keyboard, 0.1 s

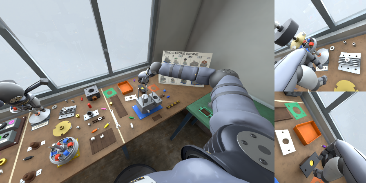R 50 481 573, 13 98 16, -76 0 65, 14, tips 15 26 125, 15 68 125, 6 43 74, -9 40 66, -22 39 60. L -525 420 289, 0 100 0, 83 0 -55, 10, tips 15 -29 124, 16 -64 125, 6 -43 74, -10 -40 66, -21 -39 59. Base. Head -24 45. Camera 1393, 0 71 71, 100 0 0

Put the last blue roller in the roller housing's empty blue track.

L> x1 B 0 0 -1.4
